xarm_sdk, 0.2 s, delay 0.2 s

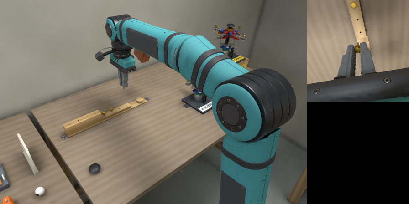R 699 -85 987, 0 0 -100, 100 -4 0, 10. Camera -1 378 1499, 60 -54 -59, -66 -76 2
arm.set_servo_cartesian([699.0, -84.7, 986.6, -180.0, -0.1, 87.8])
arm.set_gripper_position(81)

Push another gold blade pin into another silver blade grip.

arm.set_servo_cartesian([674.1, -194.1, 1026.1, -180.0, -0.3, 88.7])
arm.set_gripper_position(0)
